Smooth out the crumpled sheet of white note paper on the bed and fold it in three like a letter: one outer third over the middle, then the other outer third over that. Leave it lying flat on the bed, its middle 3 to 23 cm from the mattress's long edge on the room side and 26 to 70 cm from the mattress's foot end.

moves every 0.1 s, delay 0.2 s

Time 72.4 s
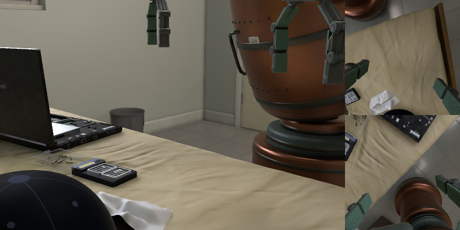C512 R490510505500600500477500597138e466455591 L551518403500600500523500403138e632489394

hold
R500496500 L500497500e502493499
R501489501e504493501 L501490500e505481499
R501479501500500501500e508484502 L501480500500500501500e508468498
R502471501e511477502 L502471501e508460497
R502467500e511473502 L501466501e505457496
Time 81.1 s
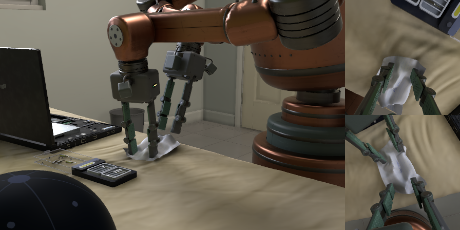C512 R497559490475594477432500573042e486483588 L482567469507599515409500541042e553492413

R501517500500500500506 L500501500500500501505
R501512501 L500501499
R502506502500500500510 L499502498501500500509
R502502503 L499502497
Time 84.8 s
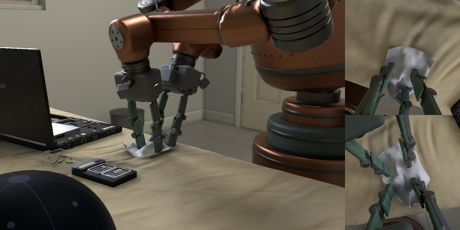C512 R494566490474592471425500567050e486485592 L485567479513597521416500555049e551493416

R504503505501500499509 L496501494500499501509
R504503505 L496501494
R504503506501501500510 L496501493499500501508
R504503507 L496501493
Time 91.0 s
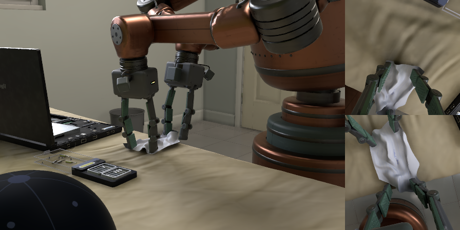C512 R501566506483597482428501569054e485482601 L480567480506599511412500547056e547494419

R505475507497496504508 L498483495498499502504
R504474507496494504500 L502475501500505501500
R504477506496494504500e496487512 L506472508502511499505
R502485504497496503500 L510474513503515498500
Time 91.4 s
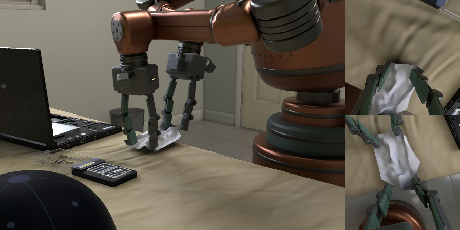C512 R502558507480595476425500566059e484479605 L480563480506599511412500548060e547492418

L510477516504514498500
L508486511502510498500
hold
hold
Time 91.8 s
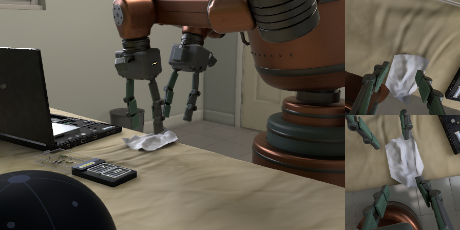C512 R503554508478594473422500563064e483477607 L484555485510599513422499562064e545489417

hold
R500499499
R501501500499500501492 L501500502500500500496
R509507504494499505500 L505502510500502500500
R519515510487498510483 L510505519499504501491
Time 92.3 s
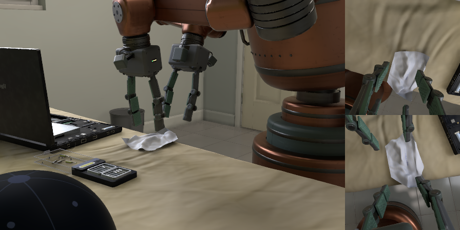C512 R502554508478594473422500563063e483477607 L484554485511599513422500563063e544488418

R527522514481498515500 L514508528499505501500
R530526515477497517495 L515510532498506502496
R527533511479498515500e545549541 L513512528499506502500
R519539507484498512500 L510513521499504501500
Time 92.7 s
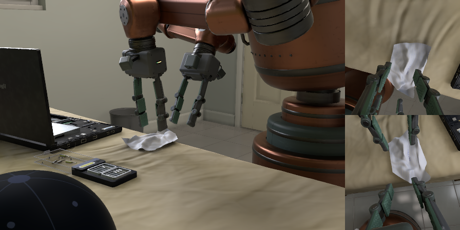C512 R510561512465582455421500561044e493492619 L488557494510599511426500567052e543491421

R510540503489499508500 L506515512
R504536501493499505500 L503517505500501500500
R501524500496499503500 L501518501
L501517500
